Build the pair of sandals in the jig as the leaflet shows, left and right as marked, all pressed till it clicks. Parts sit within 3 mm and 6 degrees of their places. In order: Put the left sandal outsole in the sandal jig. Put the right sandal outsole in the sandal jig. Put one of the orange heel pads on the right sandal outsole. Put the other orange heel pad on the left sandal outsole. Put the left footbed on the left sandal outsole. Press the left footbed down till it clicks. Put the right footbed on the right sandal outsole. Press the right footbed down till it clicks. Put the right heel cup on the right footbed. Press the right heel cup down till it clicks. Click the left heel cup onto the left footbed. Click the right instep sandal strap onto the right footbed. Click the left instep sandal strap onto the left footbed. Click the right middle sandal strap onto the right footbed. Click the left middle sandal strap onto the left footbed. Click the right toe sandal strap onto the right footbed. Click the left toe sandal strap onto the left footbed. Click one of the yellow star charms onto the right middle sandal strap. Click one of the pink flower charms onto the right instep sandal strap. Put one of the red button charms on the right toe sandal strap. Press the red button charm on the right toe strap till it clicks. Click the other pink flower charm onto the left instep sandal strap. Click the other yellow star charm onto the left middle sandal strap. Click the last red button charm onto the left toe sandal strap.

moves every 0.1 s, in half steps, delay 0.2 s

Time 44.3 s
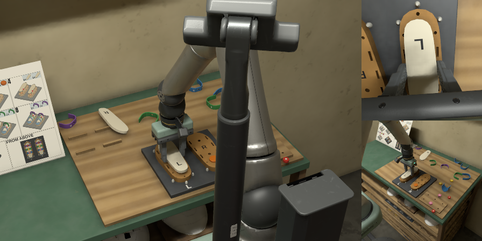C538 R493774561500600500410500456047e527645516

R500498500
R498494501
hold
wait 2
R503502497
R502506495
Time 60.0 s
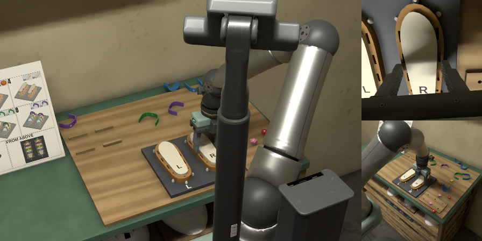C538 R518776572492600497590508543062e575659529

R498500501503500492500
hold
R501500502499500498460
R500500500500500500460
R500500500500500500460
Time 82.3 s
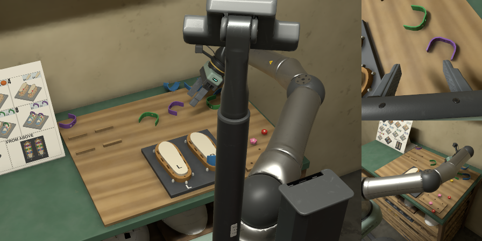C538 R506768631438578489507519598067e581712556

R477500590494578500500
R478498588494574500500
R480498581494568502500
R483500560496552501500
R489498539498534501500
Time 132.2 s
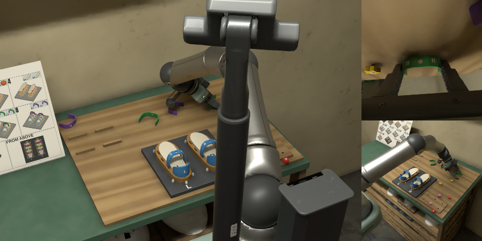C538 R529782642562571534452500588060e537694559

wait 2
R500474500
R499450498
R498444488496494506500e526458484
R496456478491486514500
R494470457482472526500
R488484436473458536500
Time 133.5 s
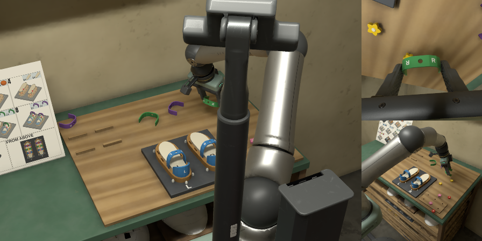C538 R524768619514597521415501552060e569673544

R483488417444446522500
R483490417441444514500
R482490415439444509500
R480490415439444502500
R483494417440446495500
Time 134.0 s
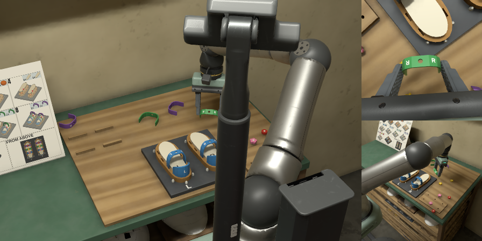C538 R520764596499596471400500502060e578684547

R482510421444448489500
R486526430452454486500
R490530452468468489500
R494526472483482494500
R498514488492492497500
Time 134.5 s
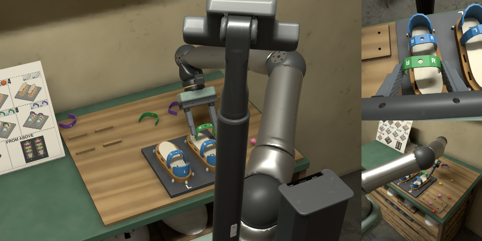C538 R517768577528572437409500459060e565696557

hold
R500500500
hold
R500502500
R500508500498500501500
R502512499
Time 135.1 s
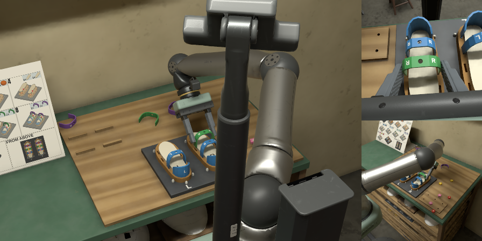C538 R517770576530571436410500457060e564698558

R502512499
R502512499
R500514500
R500516500
R500518500
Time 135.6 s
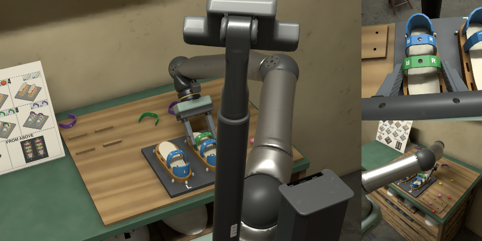C538 R517773576530570436410499457060e564700559

R500520500
R500522500
R500524500
hold
hold
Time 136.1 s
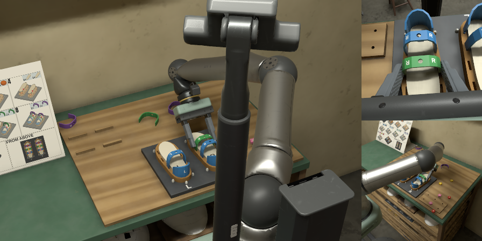C538 R517774576530570435410499457060e563701559

R500516500
R500510500
R500502500
R500494500
hold
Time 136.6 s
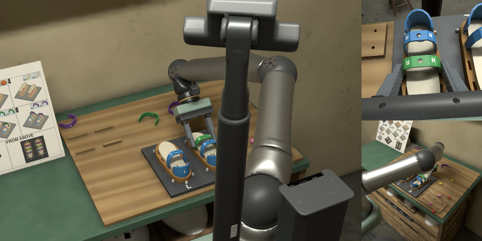C538 R517774576530570435410500457060e563701559

hold
R500498500
hold
hold
hold
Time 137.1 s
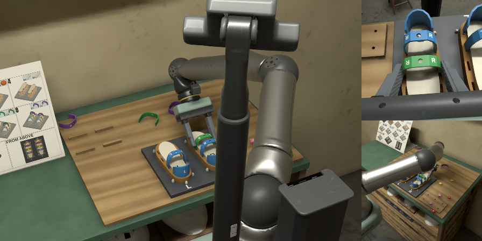C538 R517773576530571436410499457060e564700559

R500504500499500498500
R500508500497500497500
R500508500
R500502500499500498518
hold
hold
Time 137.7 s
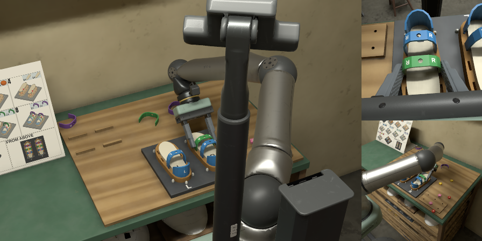C538 R517774576531569435410500457078e563701559

hold
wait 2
R500474500
R499452503501502502500
R489454511506506504500
R475472525512514504500
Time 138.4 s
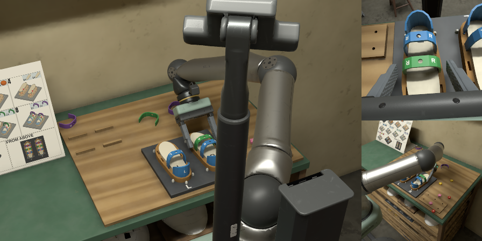C538 R517770576531569435410500457078e563698558

R450488547524526508500
R428496569537536512493
R415500580544542509500
R407502586548546507500
R404502589551546504500
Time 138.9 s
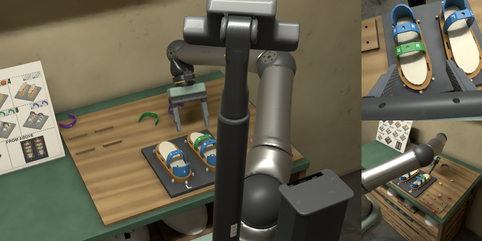C538 R504765588512584447402501479071e559694558

R408502589551546499500
R410502584548544496500
R418504577543540494500
R441516557532530494500
R465526533519518495500
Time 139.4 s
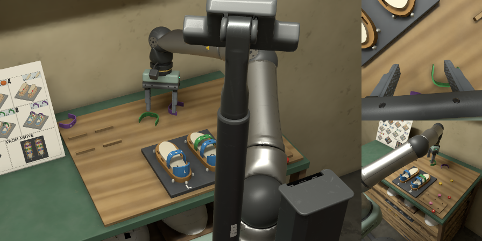C538 R479765610498599487402500521071e543690557

R487520516510508498500
R495508504
R500502500502500499500
hold
R500504500
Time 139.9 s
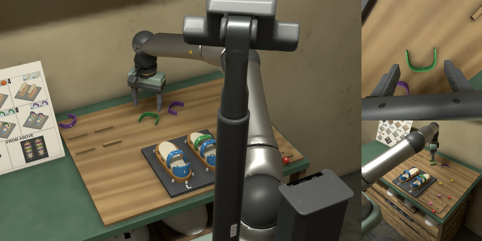C538 R472769617499600500405499532071e538691558

R502522499
R502542499502498499500
R499546498
R500538500
R500534500
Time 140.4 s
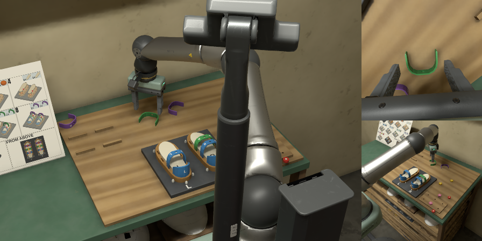C538 R472776617500600501405500532071e538694559

R500532500
R500524500
R500514500
R500506500
R500502500500500500460
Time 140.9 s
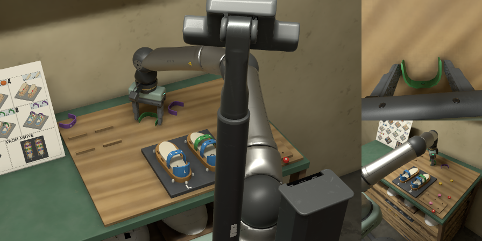C538 R472783617500600501405500531071e538698560

R500502500500500500460
R500500500500500500460
R500500500500500500490
R500500500500500500490
R500500500500500500490
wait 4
R500478500
R500460500500502500500
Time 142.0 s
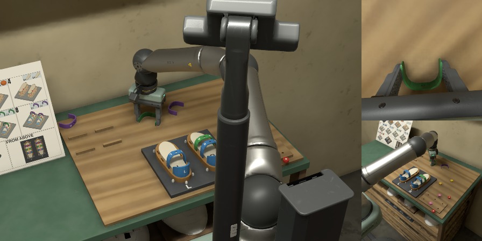C538 R472784617500600501405500531060e537698560

R501466497500510500500
R499486496500520500500
R498498494500540500500
R496498491500560500500
R498498488500570500500
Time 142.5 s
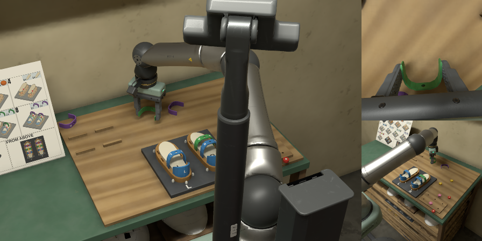C538 R472778616500600501409500543060e537694558

R498500488500574500500
R496500489500576500500
R496500489500576500500
R498500488500576500500
R498500490500576500500
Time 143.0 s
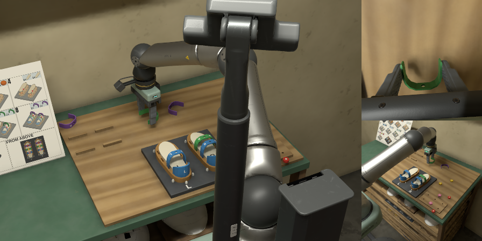C538 R471778613501600501457500590060e535689556

R496500489500576500500
R496500489500578500500
R498498488500576500500e483476485
R498500488500576500500
R496500489500576500500
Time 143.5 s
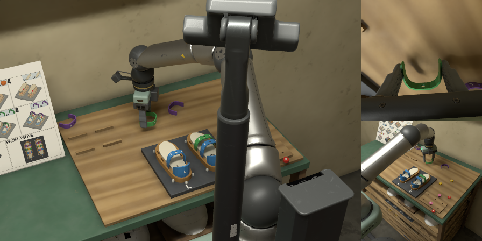C538 R470778610501600500529500596060e531683553

R498500488500578500500
R496500489500578500500e495486491
R496506489500574500500e497494497
R498520490500566500500e497502499
R496528491500556500500e501510504
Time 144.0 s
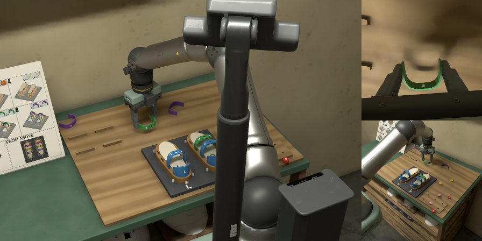C538 R470778607501600499585500552060e528680551

R498526494500536500500e503512507
R499520498500516500500
R499510498500506500500
hold
R500500500
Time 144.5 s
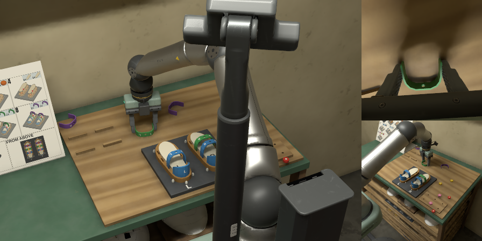C538 R469784605500600499598500519060e528682552

hold
R500500500500500500513
R500500500
hold
hold
hold
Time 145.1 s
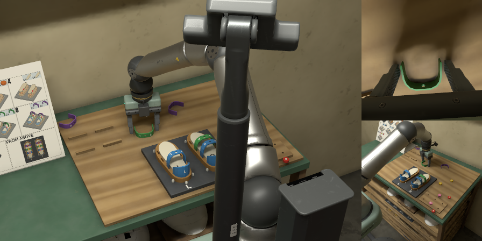C538 R469784605500600499598500518073e528682552

hold
R500478500
R500458500503500501500
R502464495511500502500
R503482486525500503500
R504486477547500505500
R505480468562502510504
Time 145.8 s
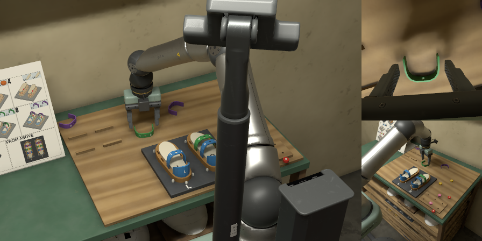C538 R469778604499600505598500518073e529673547

R503482469551500510500
R502490478530500506500
R502496489522500502500
R502494489523500504500
R501492487521500505500
